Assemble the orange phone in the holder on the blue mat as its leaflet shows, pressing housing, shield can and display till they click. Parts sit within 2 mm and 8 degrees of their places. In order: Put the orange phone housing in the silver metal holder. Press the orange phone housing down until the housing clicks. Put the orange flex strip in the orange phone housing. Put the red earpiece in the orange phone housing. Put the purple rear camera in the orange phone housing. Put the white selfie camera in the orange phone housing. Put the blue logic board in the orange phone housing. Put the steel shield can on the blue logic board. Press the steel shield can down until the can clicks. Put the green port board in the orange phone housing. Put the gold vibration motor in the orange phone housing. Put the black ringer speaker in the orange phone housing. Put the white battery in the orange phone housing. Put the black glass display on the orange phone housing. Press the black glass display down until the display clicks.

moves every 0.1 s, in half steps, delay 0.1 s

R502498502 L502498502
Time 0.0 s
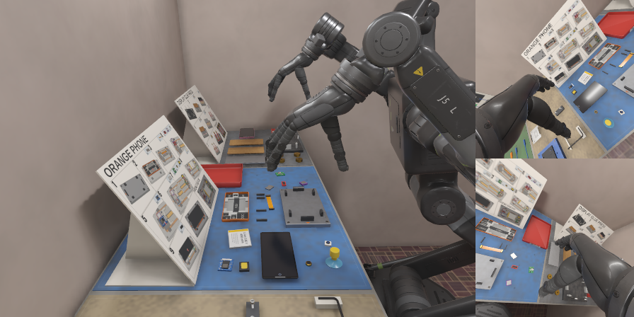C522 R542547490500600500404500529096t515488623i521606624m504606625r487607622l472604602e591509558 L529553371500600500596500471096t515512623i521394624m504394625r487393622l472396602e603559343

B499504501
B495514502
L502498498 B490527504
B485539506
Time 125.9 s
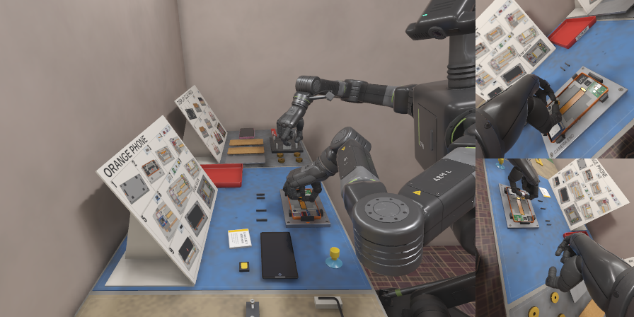C522 R546592503500600500426500433015t517526607i517568608m506544574r490540566l479539559e622558568 L540610437494599509596508472001t517465606i519443608m506456563r490458556l478459551e555572344

L514504583502466504500
L511504570502474502500
L510506550502484502500
L508506532
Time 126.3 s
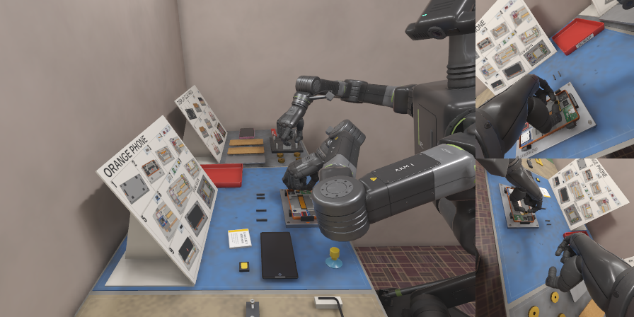C522 R547592503500600500426500433015t517526607i517568608m506544574r490540566l479539559e623558568 L542611453490599509599510494001t517465606i519443608m506456563r490458556l478459551e546577371

L503504516
L502500504500500500500
hold
L502498498
hold
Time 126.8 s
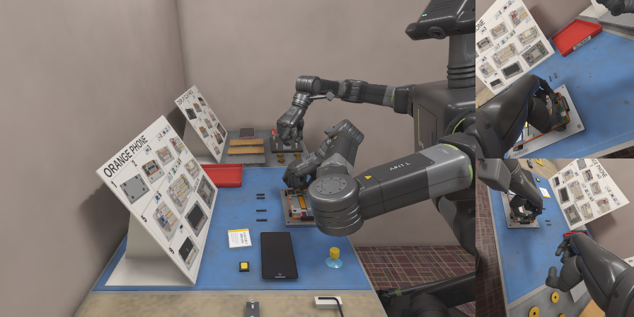C522 R547592503500600500426500433015t517526607i517568608m506544574r490540566l479539559e623558568 L542612457489599509599511496001t517465606i519443608m506456563r490458556l478459551e546579377

hold
hold
L500498494
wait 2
Lt502493497r500499500
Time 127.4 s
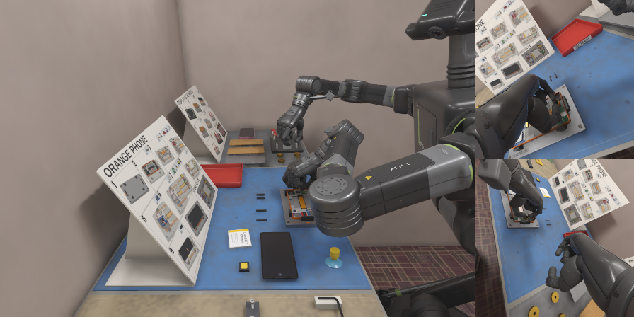C522 R547592503500600500426500433015t517526607i517568608m506544574r490540566l479539559e623558568 L542612456489599509599511496001t517465606i519443608m506456563r490458556l478459551e546579377

hold
hold
L500498496502500498500
L500498494
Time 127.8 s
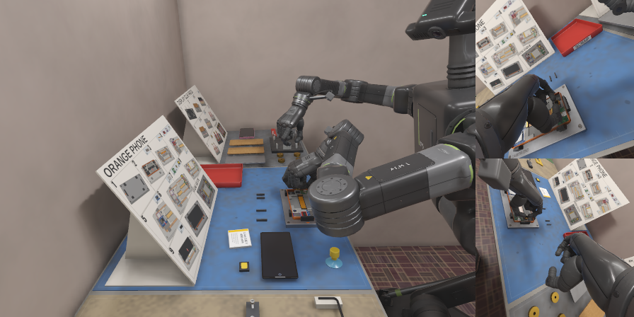C522 R547592503500600500426500433015t517526607i517568608m506544574r490540566l479539559e623558568 L542612456489599509599511496001t518465607i519443608m506456563r490457556l478459551e546579377

L500500494
L502506496
L502508498
L502508498
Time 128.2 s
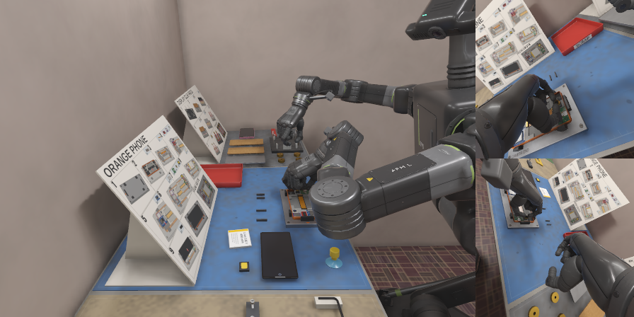C522 R547592503500600500426500433015t517526607i517568608m506544574r490540566l479539559e623558568 L542613455490599510599510496001t518465607i519443608m506456563r490457556l478459551e546579376

L502504498
L502504498
hold
hold
